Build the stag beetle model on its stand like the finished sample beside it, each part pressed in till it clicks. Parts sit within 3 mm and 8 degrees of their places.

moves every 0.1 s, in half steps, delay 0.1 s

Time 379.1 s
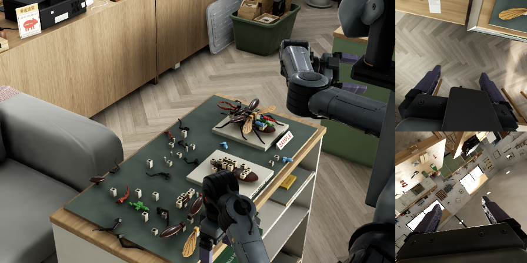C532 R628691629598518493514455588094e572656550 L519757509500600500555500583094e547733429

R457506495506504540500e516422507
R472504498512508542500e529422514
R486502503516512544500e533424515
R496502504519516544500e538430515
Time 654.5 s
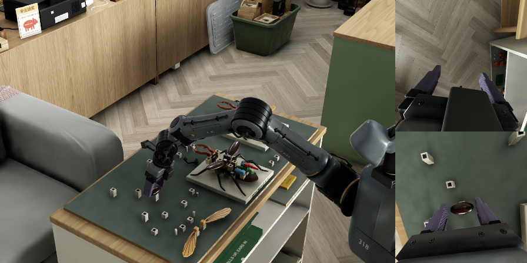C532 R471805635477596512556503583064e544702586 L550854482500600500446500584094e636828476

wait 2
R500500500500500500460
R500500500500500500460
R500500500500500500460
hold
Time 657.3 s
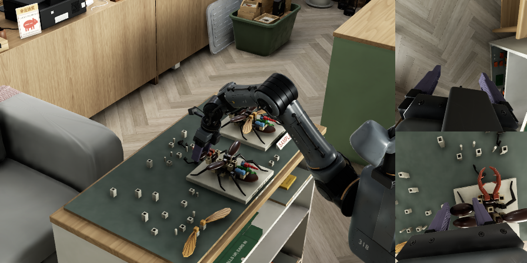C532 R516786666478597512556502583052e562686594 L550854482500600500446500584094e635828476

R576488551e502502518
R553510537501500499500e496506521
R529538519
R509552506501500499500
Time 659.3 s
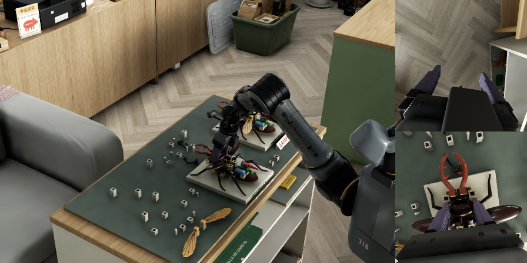C532 R528798675479597513557501582053e557691601 L550854483500600500446500584094e636828476

R501498499500500500500
R501496499
hold
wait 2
R500498500
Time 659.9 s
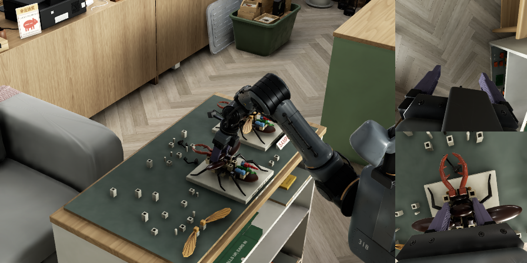C532 R528798675478597513557502582053e557691601 L550854482500600500446500584094e635828476

R500500500500500500510
R500500500500500500506
hold
hold
R501496499
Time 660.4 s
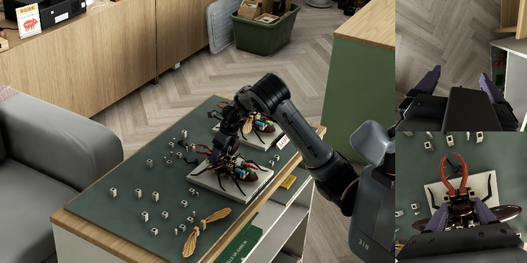C532 R528798675478597513557502582063e557691601 L550854482500600500446500584094e636828476

R507472496
R507450498500500500460e524476481
R485450521504504504460e520484497
R461466552507508507468e507500521
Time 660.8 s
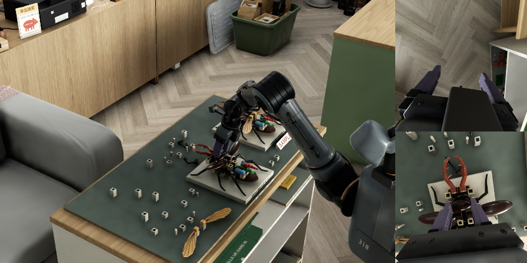C532 R528789676477596515558501582030e561688599 L550854482500600500446500584094e636828476

R440486579510512510500
R427500596510514513500
R421506599510514515500
R421508599512516514500
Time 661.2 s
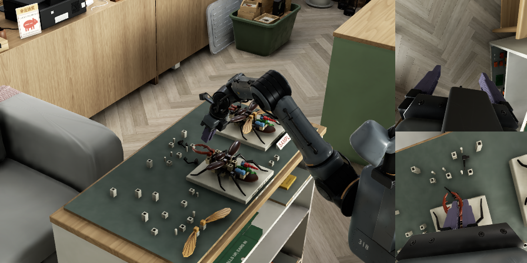C532 R513788695471593524566501576012e558694612 L550854482500600500446500584094e636828476

R426512593510514513500
R435520582510512513500
R458540552507508510500
R483558523e491534527
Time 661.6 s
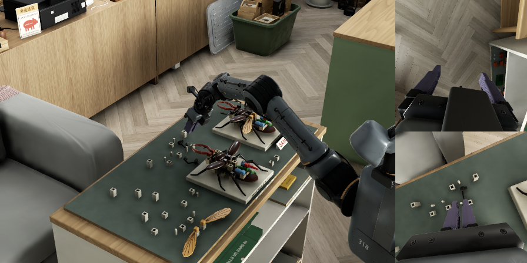C532 R499793712466589532572502569012e555705624 L550854482500600500446500584094e636828476

R496568507501502501500
R499566501
R500542500
hold
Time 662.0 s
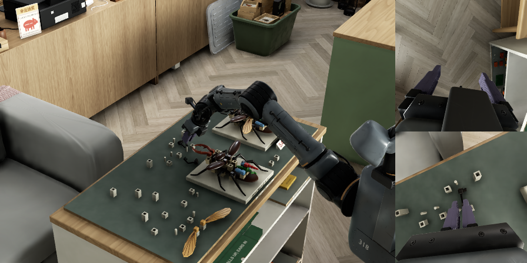C532 R499806713466588533573502569012e553711627 L550854482500600500446500584094e636828476

hold
hold
hold
R496512504501496499500
R492526511501494496500
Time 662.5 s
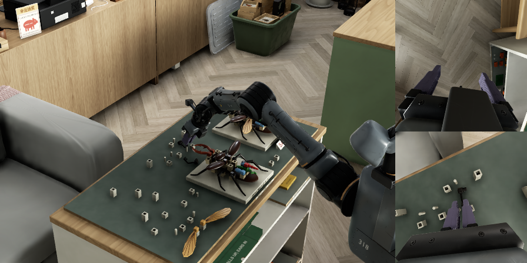C532 R498806713466588533572501570012e552712628 L550854482500600500446500584094e635828476

R490532513
R490530510
R493520507
R496512504
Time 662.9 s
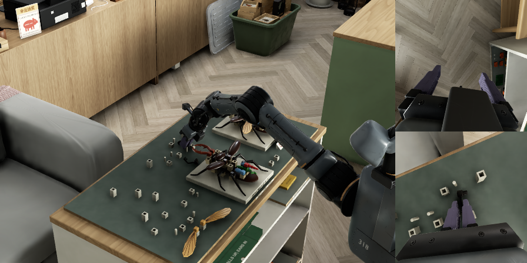C532 R496812716467589533571500571012e551717631 L550854482500600500446500584094e635828476

R497506503
hold
R500502500501500499488
hold
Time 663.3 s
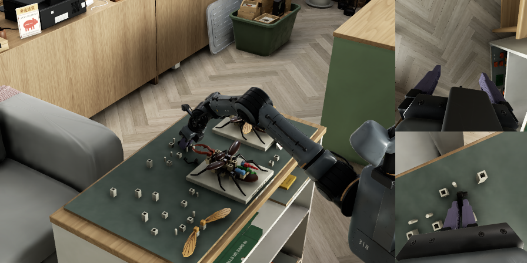C532 R496813716467589533571500571012e551718632 L550854482500600500446500584094e636828476

R500502500500500500500
hold
hold
hold
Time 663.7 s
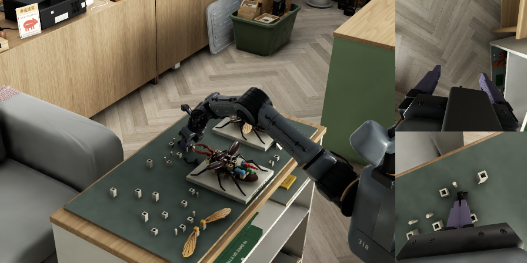C532 R496813716467589533571500571003e551718631 L550854482500600500446500584094e636828476

R501498501
R500490500
R500480500
R500472500
R500476500
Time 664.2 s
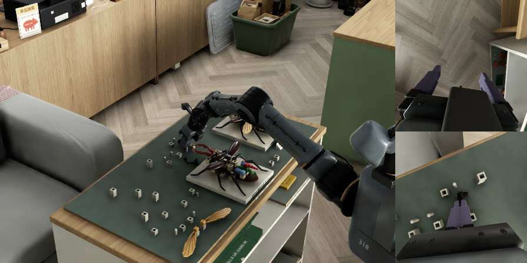C532 R496810716467589533571500571003e551716630 L550854482500600500446500584094e635828476

R500488500
hold
hold
R491478478494506497500
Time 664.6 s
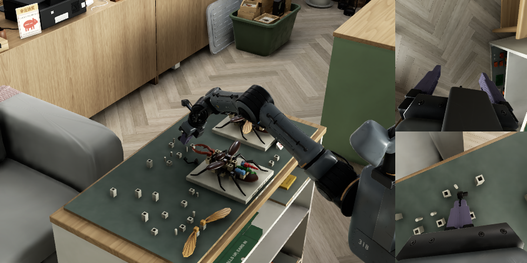C532 R496808716467589533571500571003e552715630 L550854482500600500446500584094e635828476

R481458451490512493500
R469466420483520489500
R462488396477526486500
R460498386477528483500
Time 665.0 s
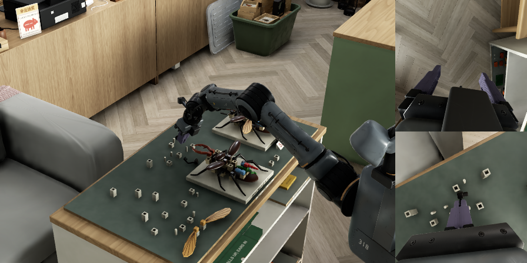C532 R491802703476593527579502562003e550709622 L550854482500600500446500584094e635828476

R461498385476528482500
R460496383474528483500
R459496385474528483500
R460500392476526485500
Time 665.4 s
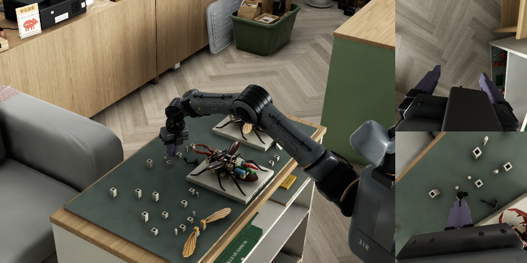C532 R482801677493599513590501543003e547709616 L550854482500600500446500584094e635828476

R466508406479522488500
R479530441487514493500
R491546475494506497500
R498544493
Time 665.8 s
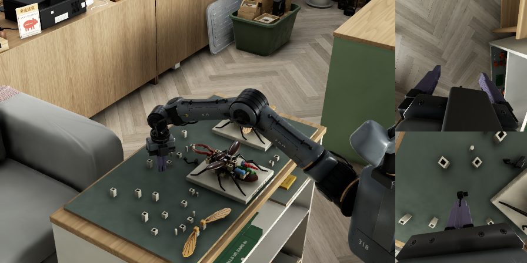C532 R476805660502600501595498530003e544713617 L550854482500600500446500584094e635828476

R500532500
R500516500
R500506500
hold
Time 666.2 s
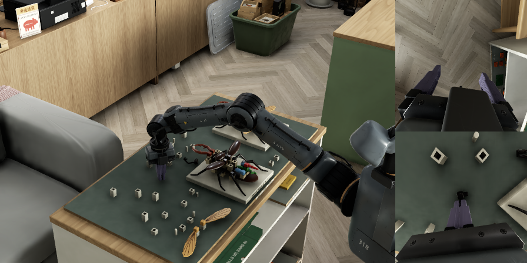C532 R476811660502600500595498530003e543715617 L550854482500600500446500584094e636828476

hold
R500502500500500500510
hold
hold
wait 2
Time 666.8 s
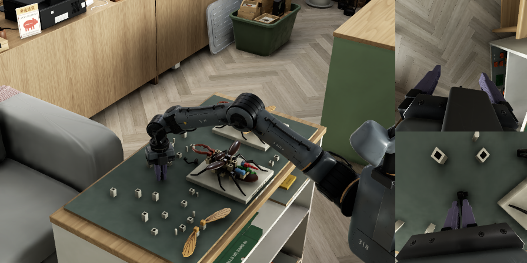C532 R476811659502600500595498530013e543715617 L550854482500600500446500584094e636828476

hold
R499484501
R499456501
R499440499503492497500
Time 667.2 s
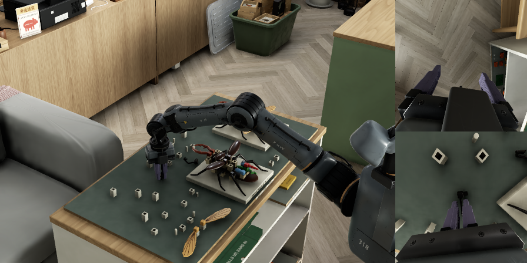C532 R476807660502600500595498530013e544713617 L550854482500600500446500584094e635828476

R499444496506476494500
R498462493510456490500
R497484492515436484500
R497498489518422479500
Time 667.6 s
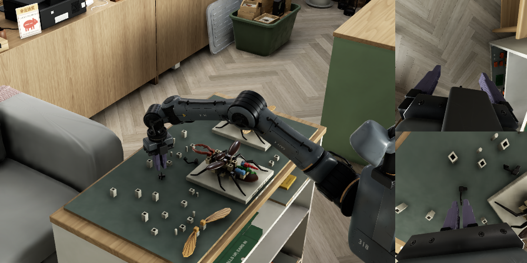C532 R476798658508599510581488558013e542712609 L550854482500600500446500584094e635828476

R497500489517420474500
R497500489514420471500
R496500490511422469500
R496500490509424464500
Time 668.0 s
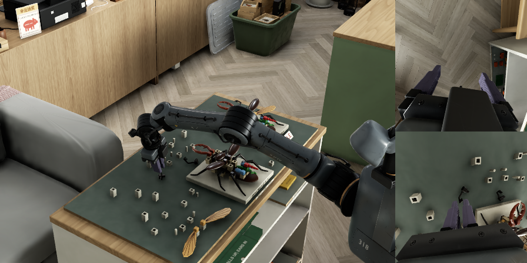C532 R475798656517594528528468590013e535718596 L550854482500600500446500584094e635828476

R496498490508426460500
R496498487506426456500
R496498487505428455500
R496500490504434453500
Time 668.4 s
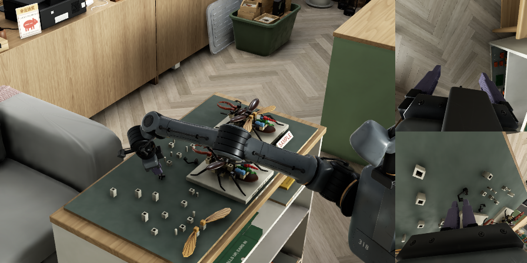C532 R474798653526585546464464586013e531727587 L550854482500600500446500584094e635828476

R496504490504438453500
R497518494501452462500
R499542496501474479500
R500544500500490492500
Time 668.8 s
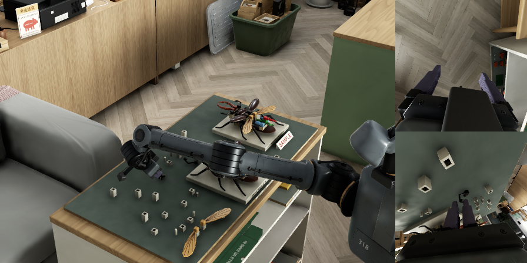C532 R473802652530577557429478567013e528737583 L550854482500600500446500584094e635828476

R500522500
R499504501
hold
hold
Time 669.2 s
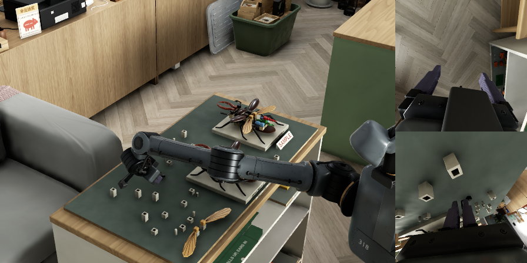C532 R473805652530577557428479566013e527738583 L550854482500600500446500584094e635828476

R506512508
R512524517
R512528520501498501500
R509524517
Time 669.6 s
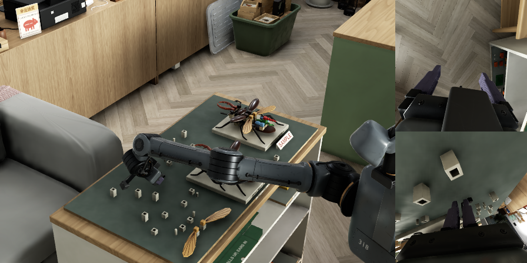C532 R475809655529577557428479565013e527741582 L550854482500600500446500584094e635828476

R506518511500500500500
R503510508
R500504506
hold
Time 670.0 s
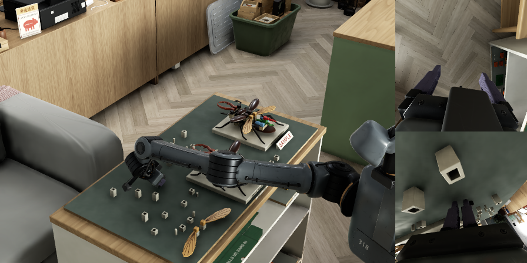C532 R475812656529577557428479566013e527743583 L550854482500600500446500584094e636828476

R501502501500500500487
hold
hold
hold
R501502501
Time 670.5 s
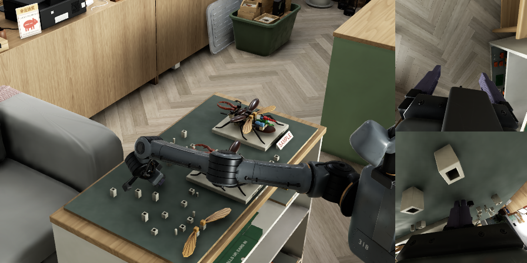C532 R476812657529577557428479566003e527743583 L550854482500600500446500584094e635828476

hold
R501498501
R501490501
R500480500
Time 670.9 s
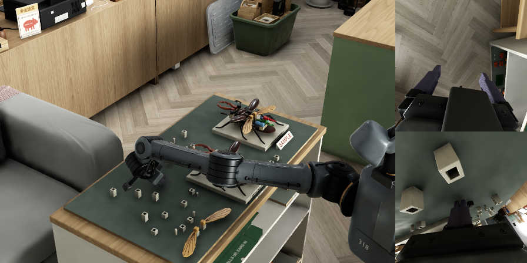C532 R476811657529577557428479566003e527742583 L550854482500600500446500584094e635828476

R499472499
R499476499
R500488500
hold
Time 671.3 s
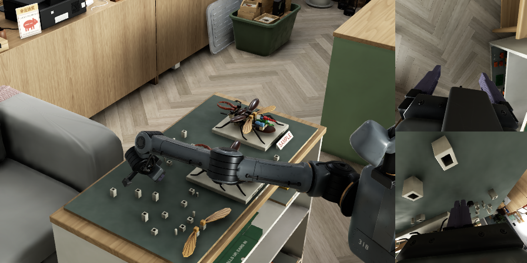C532 R476807657529577557428479566003e527740582 L550854482500600500446500584094e635828476

hold
hold
R505494474485492519500e508472440
R512486450471484539500e520450396
R513476438467480546500e530442401
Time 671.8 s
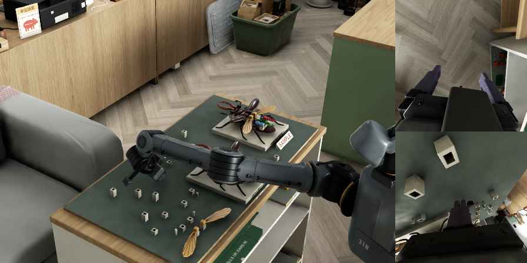C532 R476805653519583552427476564003e529734571 L550854483500600500446500584094e635828476

R516476438467480546500e533440429
R516474443467482546500
R516474443464482546500
R515474439464480546500
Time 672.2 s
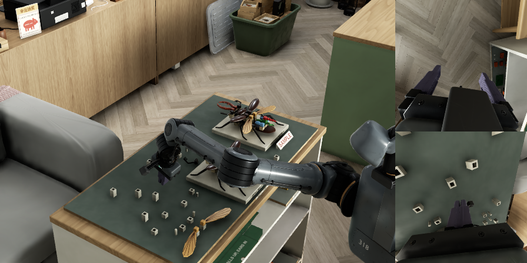C532 R480800640481594529428466560003e537721559 L550854482500600500446500584094e635828476

R516472438465480544500
R516470438465480544500
R516468438464480546500
R516466440464480546500e534426572
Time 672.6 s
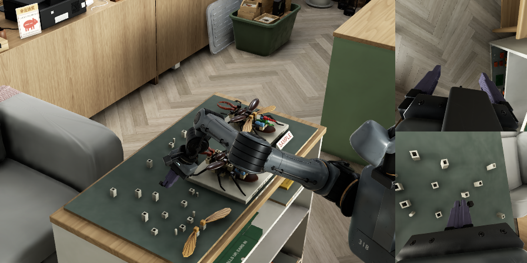C532 R483793626447585500432457560003e543708563 L550854482500600500446500584094e635828476

R517466442465480544500e550412607
R520470442467480543500e554422631
R519476446470482540500e549448642
R515494456475486532500e533480632
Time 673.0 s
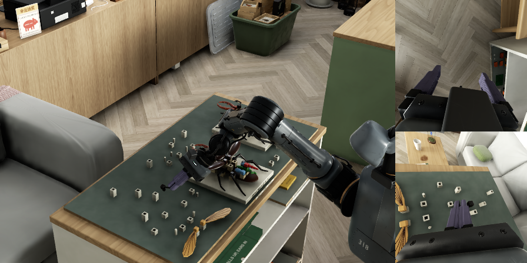C532 R488786613424559472439451562003e554692589 L550854482500600500446500584094e636828476

R509518470482490521500e516508613
R504542482490494513500e496530582
R500558492e478542557
R499566499
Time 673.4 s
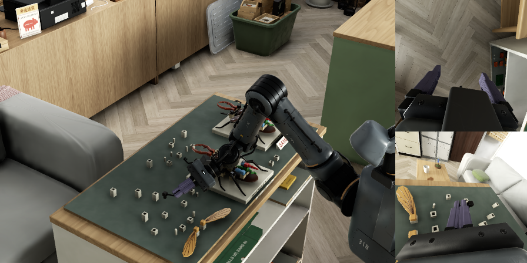C532 R489792607419543461442449564003e554697608 L550854482500600500446500584094e636828476

R499564501
R499540501
R500512500
hold
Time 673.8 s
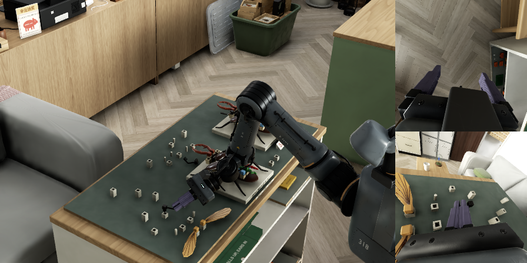C532 R489802607419543461442449564003e550703613 L550854482500600500446500584094e636828476

hold
R500504500
R500510503500498497500
R500512503
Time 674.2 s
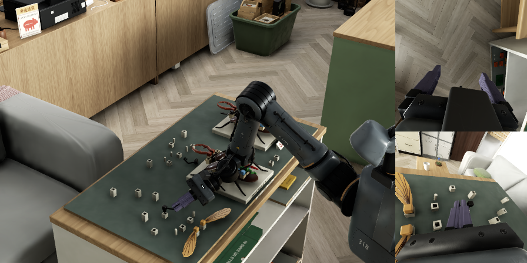C532 R489803607419544461442449564003e549704613 L550854482500600500446500584094e636828476

R500512500499500499500
R499512499
R500512500
R500508500
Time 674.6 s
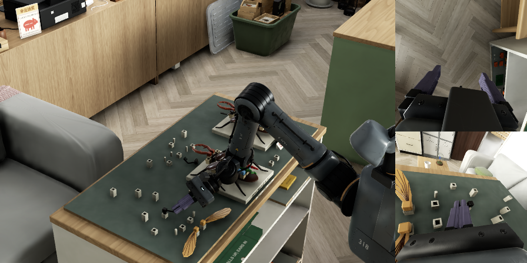C532 R489806607420544460441451564003e548706614 L550854482500600500446500584094e636828476

hold
hold
R500500500500500500510
hold
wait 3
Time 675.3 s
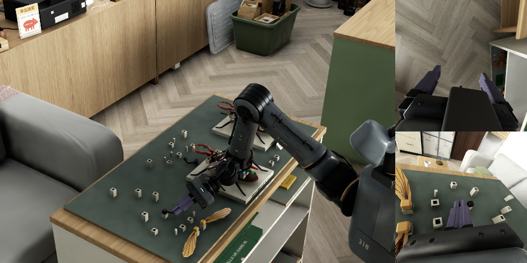C532 R489807607420544460441450564008e548706615 L550854482500600500446500584094e636828476

hold
R504498501
R523486511e527484521
R537474519500500497509e539470521
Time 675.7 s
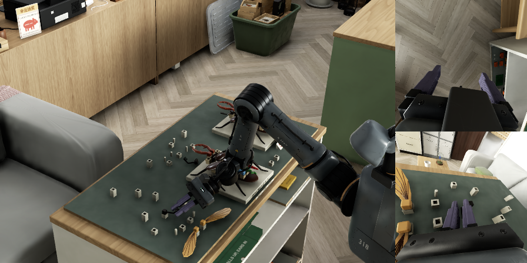C532 R490806608420544460441450564013e551705616 L550854482500600500446500584094e636828476

R527468515497504489500e529458484
R506466506491508480500
R490480499484514465500
R487496499479520455500
